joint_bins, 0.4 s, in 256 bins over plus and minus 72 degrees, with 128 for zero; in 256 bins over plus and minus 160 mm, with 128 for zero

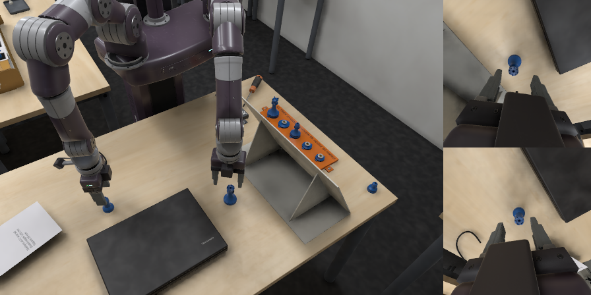R joints 57 46 34 101 -21 -1 -89, 230 -444 80, 0 1 -100, 80 -60 -1, 56. L joints -39 81 -8 67 0 41 -10, 460 -140 105, -1 1 -100, -76 -65 0, 64. Torso joints 791. Base. Camera 904 -564 942, -50 44 -75, 66 75 0

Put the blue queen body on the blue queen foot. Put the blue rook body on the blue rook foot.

129 131 127 126 127 128 128 152 128 129 132 122 128 129 128 173 128 128 128 128
